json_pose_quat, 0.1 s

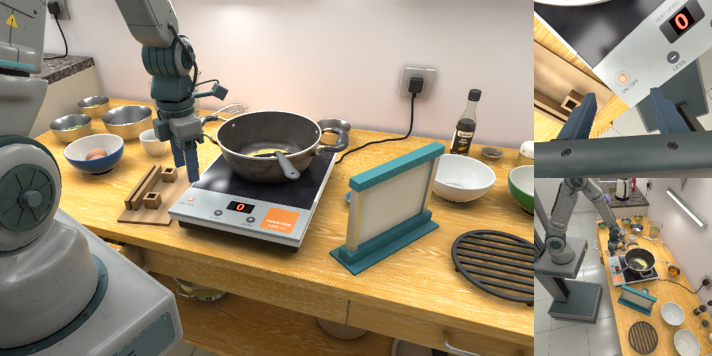R 406 131 142, 0 0 -100, -31 -95 1, 60. Base. Camera -6 -428 552, 64 54 -55, 63 -77 -3
{"arm": {"position": [0.406, 0.131, 0.142], "rotation": [0.002, 0.988, -0.155, -0.002], "gripper": 0.060}, "base": [0.000, 0.000, 0.000]}

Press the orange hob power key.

{"arm": {"position": [0.407, 0.132, 0.156], "rotation": [0.002, 0.988, -0.155, -0.004]}}
